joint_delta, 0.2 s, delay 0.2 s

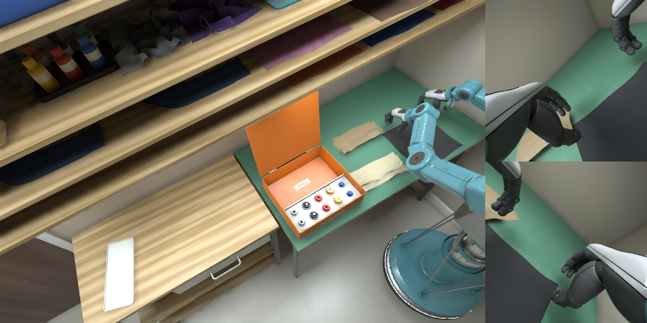R joints 36 13 -23 73 13 -61 15, 601 -194 66, 2 0 -100, 100 8 2, 39, tips 15 20 124, 21 74 126, 4 74 125. L joints 51 -4 -58 56 4 -66 60, 587 -5 66, 2 0 -100, -100 -8 -2, 39, tips 15 -20 124, 21 -74 125, 4 -74 125. Torso joints 367. Base. Camera 3 845 1178, 56 -8 -83, -38 -91 -16

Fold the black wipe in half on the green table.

R501498476431500571512499t500500500i500500500m500500500 L526490406410549575561499t500500500i500500500m500501501 B500500500
